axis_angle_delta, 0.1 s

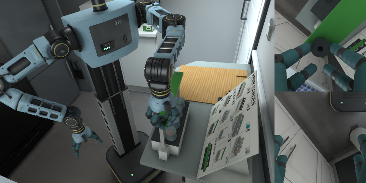R 212 -320 -6, 0 0 -100, 0 100 0, 112, tips 19 -66 131, 19 66 131, -19 66 131, -19 -66 131. L 525 -78 252, 0 0 -100, 26 97 0, 25, tips 19 21 131, 19 -21 131, -19 -13 129, -19 13 129. Base. Camera 874 -361 761, -68 39 -62, 58 80 -14

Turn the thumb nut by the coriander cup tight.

right position: 0.0 0.0 0.0; rotation: -0.92 0.39 0.03 0.1; index: 0.0 0.0 0.0; middle: 0.0 0.0 0.0
left position: -0.1 0.0 0.0; rotation: 0.00 0.06 -1.00 0.4; gripper: 0.7; thumb: 0.0 -1.1 -0.5; index: 0.0 1.9 -0.8; middle: 0.0 1.2 -0.5; ring: 0.0 -1.2 -0.5
base: 0.0 0.0 0.0
